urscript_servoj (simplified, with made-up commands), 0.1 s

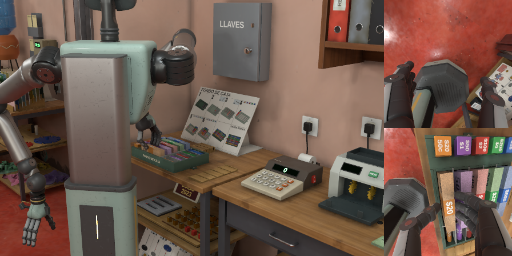R joints 104 -2 -127 103 -63 -2 -129, 470 -28 884, 18 -17 -97, 75 -62 24, 27, tips 0 -23 145, 23 22 146, 0 22 147, -23 22 147. L joints 32 62 -121 98 -4 -32 -88, 134 371 573, 0 0 -100, 97 -25 0, 126, tips 0 76 145, 23 -74 147, 0 -74 147, -23 -74 147. Torso joints 779. Base. Camera -1519 -523 1518, 95 14 -26, 15 -99 0
right: servoj([1.8121, -0.0270, -2.2118, 1.7937, -1.0916, -0.0405, -2.2452])
right: rq_move(200)
right: set_thumb([0.000, -0.023, 0.145])
right: set_index([0.023, 0.022, 0.146])
right: set_middle([0.000, 0.022, 0.147])
right: set_ring([-0.023, 0.022, 0.147])
left: servoj([0.5638, 1.0813, -2.1186, 1.7146, -0.0782, -0.5571, -1.5372])
left: rq_move(0)
left: set_thumb([0.000, 0.076, 0.145])
left: set_index([0.023, -0.074, 0.147])
left: set_middle([0.000, -0.074, 0.147])
left: set_ring([-0.023, -0.074, 0.147])
set_torso([0.779])
set_base([0.000, 0.000, 0.0000])

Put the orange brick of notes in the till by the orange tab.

right: servoj([1.8216, -0.0266, -2.2030, 1.8038, -1.0986, -0.0342, -2.2376])
right: rq_move(197)
right: set_thumb([0.000, -0.025, 0.145])
right: set_index([0.023, 0.023, 0.146])
right: set_middle([0.000, 0.023, 0.147])
right: set_ring([-0.023, 0.023, 0.147])
set_base([0.000, 0.000, -0.0002])
